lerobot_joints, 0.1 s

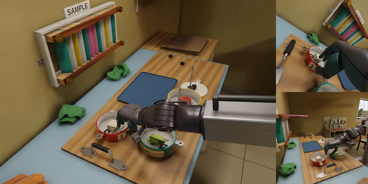R joints 17 78 238 -43 -31 53, 858 -308 91, 25 -22 -94, 70 -63 33, 27, tips 15 27 122, 21 68 123, 4 68 123, -12 69 119, -27 70 107. Torso joints 694. Base. Camera 758 237 640, 7 -81 -58, -100 -7 -2
{"j1.pos": 16.9, "j2.pos": 77.8, "j3.pos": 237.9, "j4.pos": -42.9, "j5.pos": -31.4, "j6.pos": 52.9, "grip.pos": 29, "thumb_x.pos": 15.4, "thumb_y.pos": 26.6, "thumb_z.pos": 122.1, "index_x.pos": 21.4, "index_y.pos": 68.5, "index_z.pos": 123.4, "middle_x.pos": 3.6, "middle_y.pos": 68.4, "middle_z.pos": 122.8, "ring_x.pos": -12.1, "ring_y.pos": 68.7, "ring_z.pos": 119.1, "little_x.pos": -27.3, "little_y.pos": 70.4, "little_z.pos": 107.5, "t1.pos": 694.2, "forward.pos": 0.0, "left.pos": 0.0, "turn_left.pos": 0.0}

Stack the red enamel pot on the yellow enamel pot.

{"j1.pos": 17.5, "j2.pos": 77.2, "j3.pos": 254.4, "j4.pos": -43.4, "j5.pos": -30.2, "j6.pos": 53.3, "grip.pos": 28, "thumb_x.pos": 15.5, "thumb_y.pos": 26.5, "thumb_z.pos": 122.1, "index_x.pos": 21.4, "index_y.pos": 68.8, "index_z.pos": 123.0, "middle_x.pos": 3.5, "middle_y.pos": 68.5, "middle_z.pos": 122.8, "ring_x.pos": -12.1, "ring_y.pos": 68.8, "ring_z.pos": 119.1, "little_x.pos": -27.4, "little_y.pos": 70.9, "little_z.pos": 107.5, "t1.pos": 694.2, "forward.pos": -0.2, "left.pos": 0.0, "turn_left.pos": 0.0}
